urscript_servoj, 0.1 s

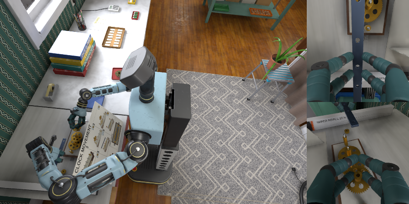R joints 21 16 -31 96 -119 62 -135, 526 27 119, 24 78 -58, 96 -29 0, 0, tips 18 -5 131, 19 8 131, -19 14 131, -19 -14 131. L joints 102 43 -118 89 99 -69 43, 546 233 146, 0 -1 -100, -100 -1 0, 12, tips 19 14 131, 19 -15 130, -19 -14 131, -19 14 130. Torso joints 737. Base. Camera 59 430 1166, -1 -53 -85, -99 -9 7
servoj([0.3701, 0.2853, -0.5476, 1.6704, -2.0760, 1.0865, -2.3590]) # right
rq_move(255) # right
set_thumb([0.018, -0.005, 0.131]) # right
set_index([0.019, 0.008, 0.131]) # right
set_middle([-0.019, 0.014, 0.131]) # right
set_ring([-0.019, -0.014, 0.131]) # right
servoj([1.7846, 0.7583, -2.0633, 1.5608, 1.7230, -1.2084, 0.7545]) # left
rq_move(228) # left
set_thumb([0.019, 0.014, 0.131]) # left
set_index([0.019, -0.015, 0.130]) # left
set_middle([-0.019, -0.014, 0.131]) # left
set_ring([-0.019, 0.014, 0.130]) # left
set_torso([0.737])
set_base([0.000, 0.000, 0.0000])

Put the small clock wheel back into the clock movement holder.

servoj([0.3494, 0.2772, -0.5506, 1.6214, -2.0675, 1.0493, -2.4164]) # right
rq_move(254) # right
set_thumb([0.018, -0.003, 0.130]) # right
set_index([0.019, 0.004, 0.129]) # right
set_middle([-0.019, 0.010, 0.129]) # right
set_ring([-0.019, -0.009, 0.129]) # right
servoj([1.7869, 0.7591, -2.0629, 1.5620, 1.7230, -1.2104, 0.7547]) # left
rq_move(254) # left
set_thumb([0.019, -0.001, 0.125]) # left
set_index([0.020, 0.009, 0.118]) # left
set_middle([-0.018, 0.010, 0.118]) # left
set_ring([-0.018, -0.011, 0.117]) # left
